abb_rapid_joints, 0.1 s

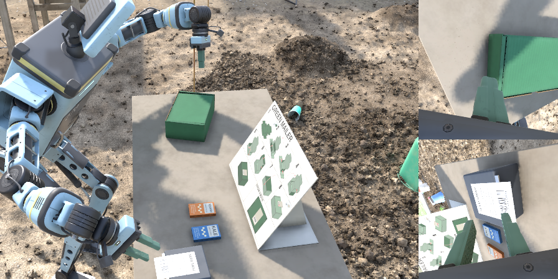R joints 99 64 -39 51 99 -73 39, 643 -603 945, 65 35 -67, -59 -33 -74, 36. L joints 121 76 -69 103 108 -93 26, 483 395 977, 14 -34 -93, -8 -94 33, 0. Torso joints 327. Base. Camera 1031 -1431 1948, -22 79 -58, 96 28 1
T_ROB_R: MoveAbsJ [99.0,63.7,-39.2,50.7,98.7,-73.3,39.4], vmax, fine, tool0;
T_ROB_R: g_MoveTo 36.3;
T_ROB_L: MoveAbsJ [120.5,76.4,-68.5,102.5,107.9,-92.7,26.1], vmax, fine, tool0;
T_ROB_L: g_MoveTo 0.0;
Set_torso [327.3];
Set_base [0.0,0.0,0.0];

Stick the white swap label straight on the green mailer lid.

T_ROB_R: MoveAbsJ [92.4,65.8,-35.7,53.1,104.3,-68.6,36.5], vmax, fine, tool0;
T_ROB_L: MoveAbsJ [120.6,76.4,-68.5,102.7,107.9,-92.8,26.3], vmax, fine, tool0;
T_ROB_L: g_MoveTo 1.4;
Set_base [-0.1,0.0,0.0];
